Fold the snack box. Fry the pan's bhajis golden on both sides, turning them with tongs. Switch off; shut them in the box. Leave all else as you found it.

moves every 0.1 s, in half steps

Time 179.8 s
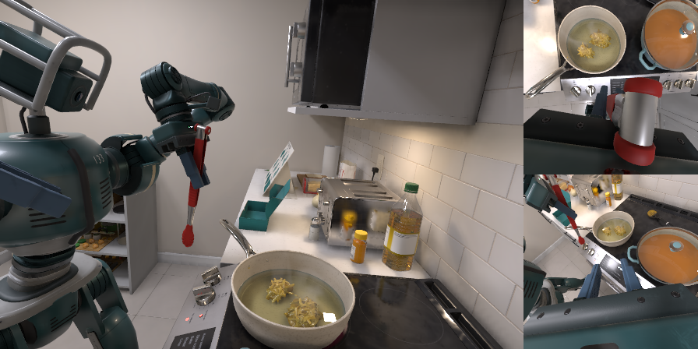C514 R450529313554561558573500432036e355528265 L473542379540591486467500406013e466501459

hold
hold
hold
hold
hold
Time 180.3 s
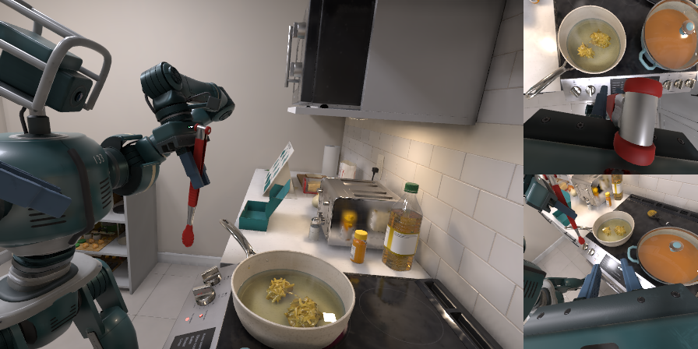C514 R450529313554561558573500432036e355528265 L473542379540591486467500406013e466501459

hold
hold
hold
hold
hold
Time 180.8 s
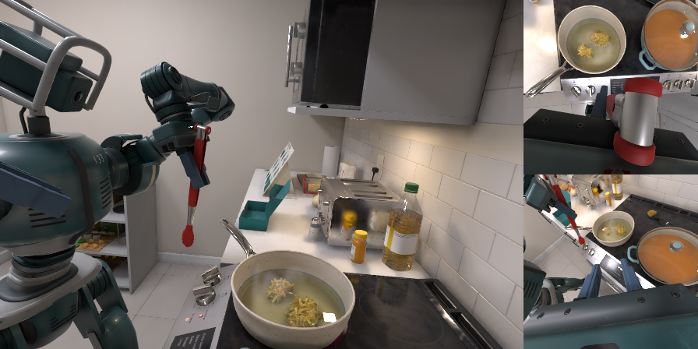C514 R450529313554561558573500432036e355528265 L473542379540591486467500406013e466501459

hold
hold
hold
hold
hold
